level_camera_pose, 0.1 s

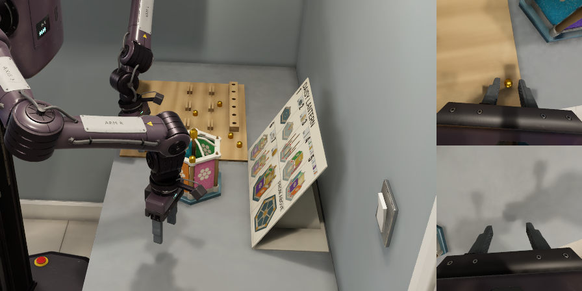R -81 1028 1147, -1 100 0, -37 0 -93, 64. L -173 1091 1585, 25 97 -7, -27 0 -96, 34. Base. Camera 1123, 2 57 82, 100 -4 0
R480757537499600500463500407064 L457773646525597493473500404034 B500500500

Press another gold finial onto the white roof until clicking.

L457775646525597493473500404034
